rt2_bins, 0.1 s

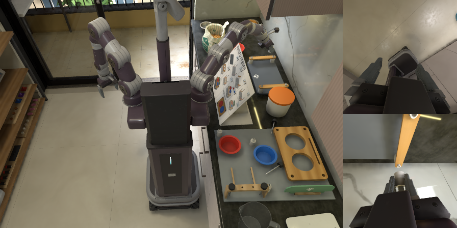R 475 -696 138, 20 -58 -79, 95 31 1, 27. L 239 368 53, 0 0 -100, 64 -77 0, 94. Base. Camera -983 -28 1260, 64 1 -77, -3 -100 -4

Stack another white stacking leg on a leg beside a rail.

0 128 128 128 128 128 128 255 128 128 128 128 128 128 0 128 128 128
